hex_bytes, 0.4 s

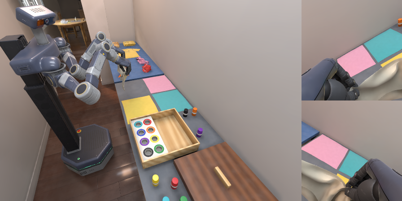R -183 472 919, -2 98 18, 95 -3 32, 0, tips 16 41 125, 19 54 126, 4 48 125, -12 47 122, -27 49 109. L -237 472 1076, 9 98 -15, -94 3 -33, 0, tips 16 -36 123, 19 -50 125, 5 -44 124, -12 -44 121, -27 -49 109. Base. Camera 750, 0 63 78, 100 1 0

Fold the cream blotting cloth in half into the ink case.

8DC725886800800800FFF8008008008008008008008008008008008008008008006F78D785C800800800FFF800800800800800800800800800800800800800800800800800800
